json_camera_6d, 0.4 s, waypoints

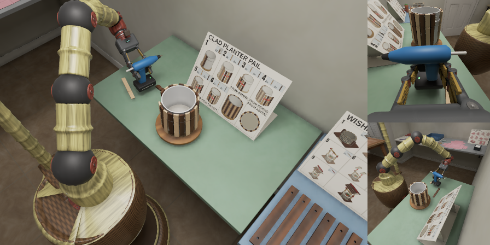R -186 -230 1206, 49 87 2, -81 47 -36, 54. Base. Camera 1001, 0 -55 -83
{"arm": {"position": [-0.186, -0.230, 1.206], "rotation": [0.324, -0.160, -0.932, -0.807, 0.467, -0.361], "gripper": 0.054}, "base": [0.000, 0.000, 0.000]}

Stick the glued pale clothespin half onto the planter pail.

{"arm": {"position": [-0.213, -0.164, 1.142], "rotation": [0.229, -0.100, -0.968, -0.956, 0.166, -0.243], "gripper": 0.053}, "base": [0.000, 0.000, 0.000]}
